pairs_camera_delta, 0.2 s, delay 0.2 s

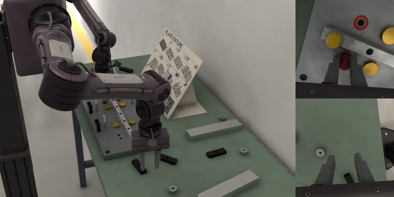R 6 205 1226, 0 86 50, -99 8 -14, 34. L -199 -3 1812, 0 86 51, 60 40 -69, 17. Base. Camera 963, 0 -86 -50

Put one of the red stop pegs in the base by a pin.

R: position x=+0 y=+0 z=+0 | L: position x=+0 y=+1 z=+1 grip=+11 | base forward=+0 left=+0 turn_left=+0.0
